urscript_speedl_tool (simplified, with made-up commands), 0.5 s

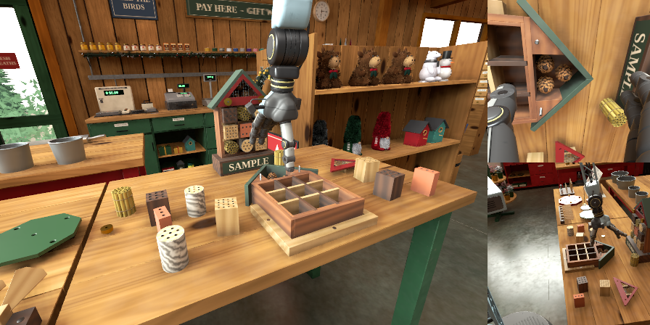R 84 192 655, -8 98 19, -37 -21 91, 152, tips 0 -88 178, 30 92 177, 0 87 180, -30 123 159. Base. Camera 325, -2 33 94, 100 5 0

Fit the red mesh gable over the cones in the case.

speedl(in_tool([-0.035, 0.005, 0.002, 0.01, 0.00, 0.00]), a=5)
rq_move(7)
set_thumb([0.000, 0.012, -0.001])
set_index([0.000, -0.014, 0.001])
set_middle([0.000, -0.013, -0.001])
set_ring([0.000, 0.000, 0.000])
set_base([0.000, 0.000, 0.000])
